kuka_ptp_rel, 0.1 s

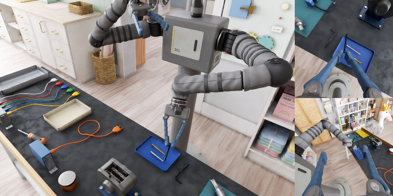R joints 71 43 -17 142 -110 94 1, 342 -57 442, 34 85 -41, 93 -38 -1, 124. L joints 98 40 -113 116 -150 89 73, 576 198 69, 50 15 -85, 27 -96 -1, 7. Camera 1121 455 735, -66 -46 -59, -58 82 1

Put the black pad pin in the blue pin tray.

L: PTP_REL {A1 -0.10, A2 0.04, A3 0.09, A4 0.12, A5 -0.04, A6 0.09, A7 0.33}
L: GRIP(0.3)
